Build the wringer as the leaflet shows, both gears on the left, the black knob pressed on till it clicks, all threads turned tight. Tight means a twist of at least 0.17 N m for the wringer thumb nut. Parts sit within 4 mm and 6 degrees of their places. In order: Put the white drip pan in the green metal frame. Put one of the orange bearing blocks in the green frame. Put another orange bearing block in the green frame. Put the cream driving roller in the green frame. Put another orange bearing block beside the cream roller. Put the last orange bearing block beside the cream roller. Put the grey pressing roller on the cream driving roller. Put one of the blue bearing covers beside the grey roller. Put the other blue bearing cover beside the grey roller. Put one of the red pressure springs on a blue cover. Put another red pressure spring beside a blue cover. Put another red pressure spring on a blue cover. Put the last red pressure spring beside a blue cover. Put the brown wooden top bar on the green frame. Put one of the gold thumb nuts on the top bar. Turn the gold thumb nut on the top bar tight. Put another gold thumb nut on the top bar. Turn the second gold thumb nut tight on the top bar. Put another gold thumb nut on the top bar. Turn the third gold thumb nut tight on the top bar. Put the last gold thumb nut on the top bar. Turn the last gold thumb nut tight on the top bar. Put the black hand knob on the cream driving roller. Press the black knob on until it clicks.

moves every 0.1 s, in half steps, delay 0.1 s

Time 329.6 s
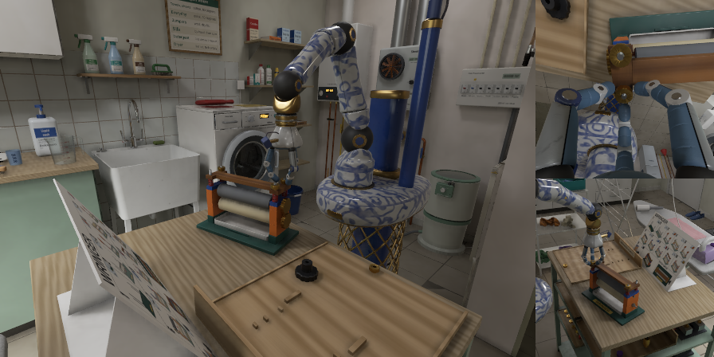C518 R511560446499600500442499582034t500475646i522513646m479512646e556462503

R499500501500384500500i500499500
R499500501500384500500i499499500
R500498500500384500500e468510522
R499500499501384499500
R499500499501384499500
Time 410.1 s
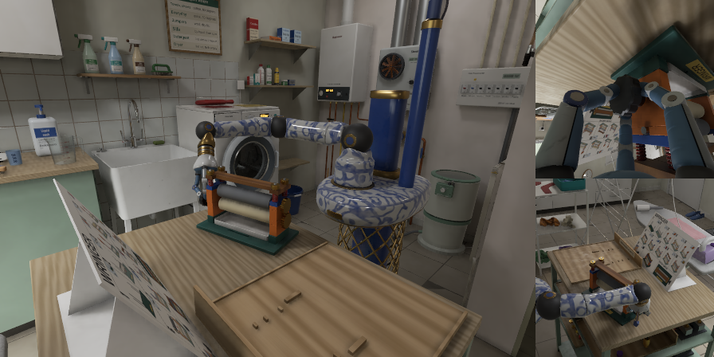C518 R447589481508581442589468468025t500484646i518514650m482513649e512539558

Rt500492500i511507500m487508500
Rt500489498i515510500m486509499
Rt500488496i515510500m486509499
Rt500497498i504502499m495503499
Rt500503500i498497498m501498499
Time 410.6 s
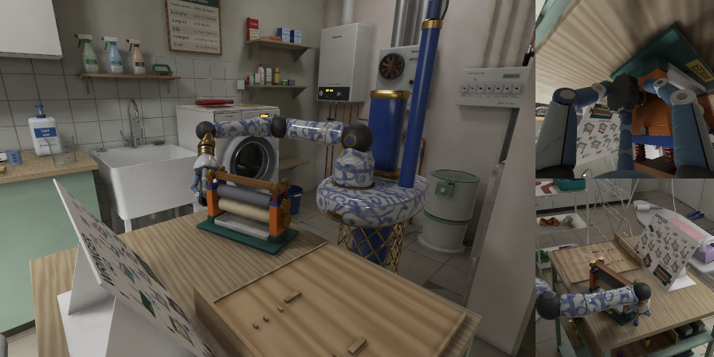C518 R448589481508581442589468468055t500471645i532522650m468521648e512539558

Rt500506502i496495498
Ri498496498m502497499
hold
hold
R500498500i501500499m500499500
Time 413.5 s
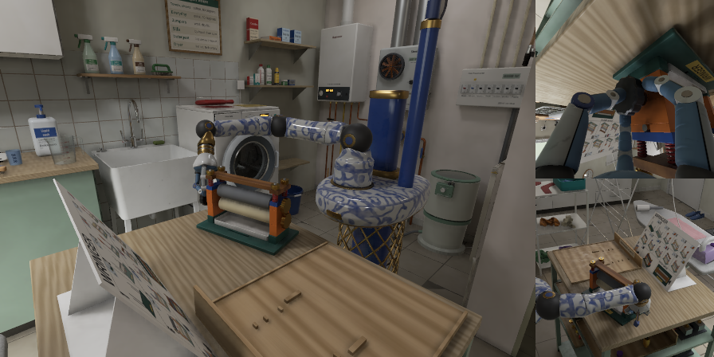C518 R447588482507581442589469467037t500492645i531517647m470519647e513538558

R509506489t500499499i501501500m498501500
R504506490t500501498i502502500m497502500
Rt500501498i503502500m497502500
Rt500491500i503502500m496502500
Rt500482501i501501499m498501500
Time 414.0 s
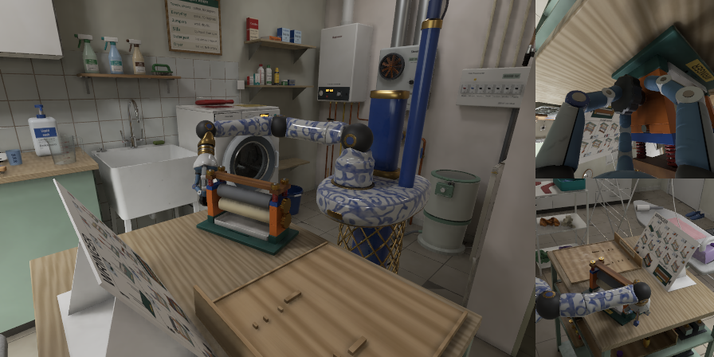C518 R447588481508581442589468467045t500486644i534519648m467520647e513538558

Rt500490500i494497499m506496500
Rt500485500
Rt500491501
Rt500491501
R500500500
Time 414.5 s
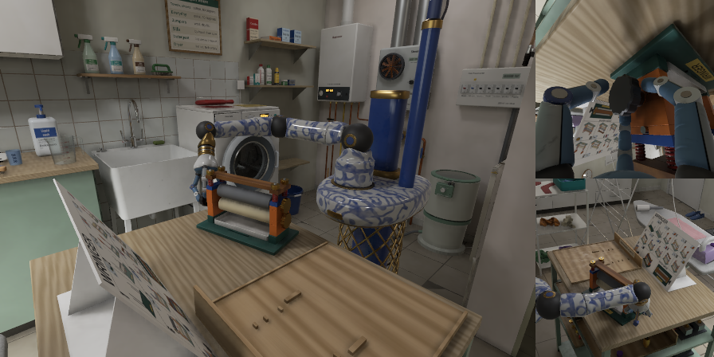C518 R448589481508581442589468468050t500466646i529516647m472517647e512539558

hold
hold
hold
Rt500500501
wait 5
R497500503
hold
R496500501
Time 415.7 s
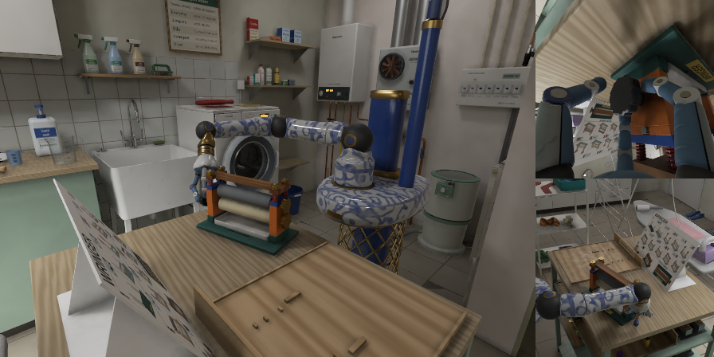C518 R447589481508581442589468468051t500464647i528516647m473517647e512539558

R494500503
R494500503i499499500
R494498503i499498500m499498500
R496498504i498497500
R496500504i498496499m498497500
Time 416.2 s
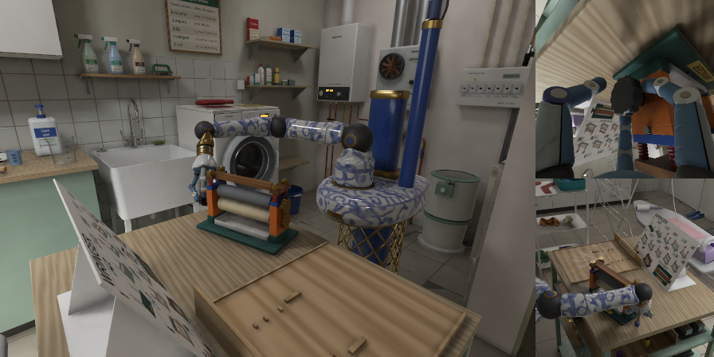C518 R446589481508581442589468468052t500464647i528517647m472517647e512539557

R500500500i497495499m499496500
Ri497494498m499494499
Ri497493498m500494499
Rm502495499
hold
hold
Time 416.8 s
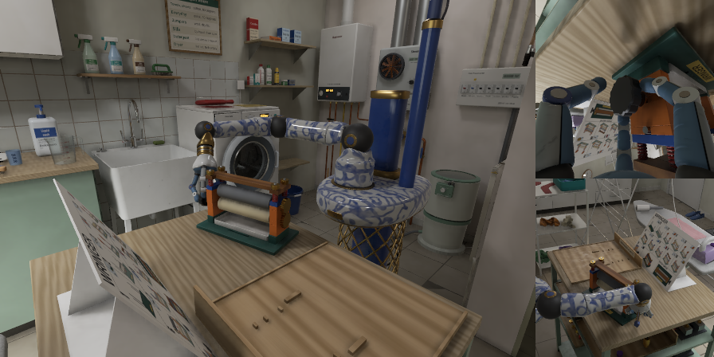C518 R447589481508581442589468468050t500464647i528515647m472514647e512539557

R500494503i500501500m500501500
R503488506i500501500m499500500
R501478513t500499500i501501500m499501500
R497472520t500498500i501500500m498501500
R491464531t500496500i505502500m496502500
R487454538t500491500i509505500m492506500
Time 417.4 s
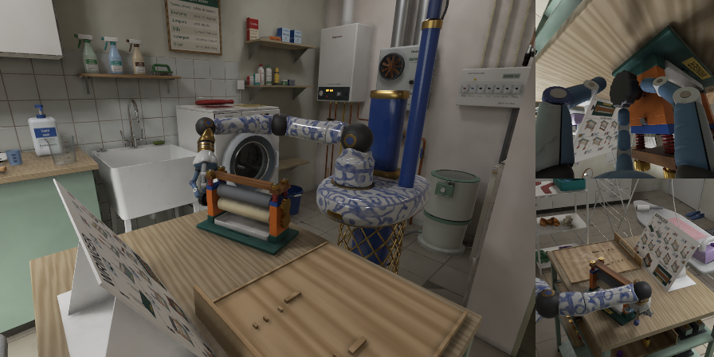C518 R446584485508581442589468468053t500463647i529516647m470515647e513536559

R485448542t500487500i513508500m488508500
R485450542t500484500i515510500m486510500
R487460535i512508500m488508500
R491470525
R496484513
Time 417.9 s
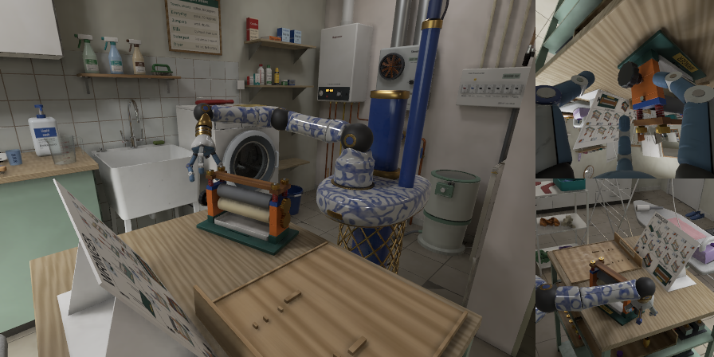C518 R443572495508581442589468468091t500445647i546526647m454526647e514530558

hold
hold
hold
R500500500
hold
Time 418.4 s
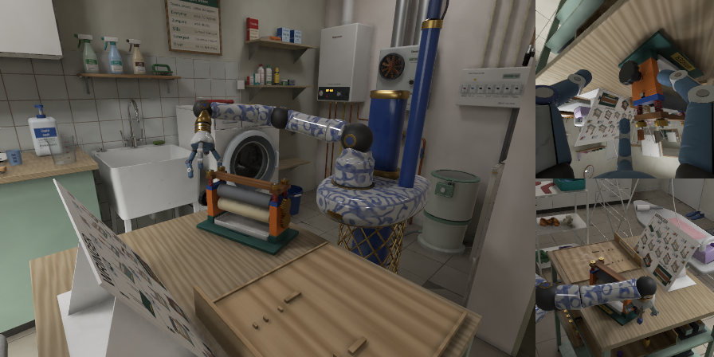C518 R442571496508581442589468468094t500444647i548527647m452527647e514530558

hold
hold
hold
hold
hold
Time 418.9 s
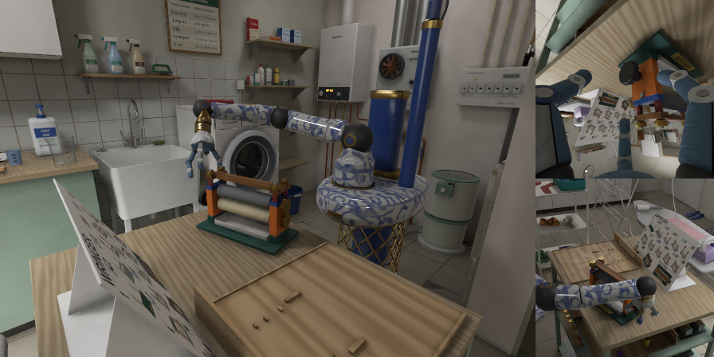C518 R442571496508581442589468468094t500444647i548527647m452527647e514530558

done
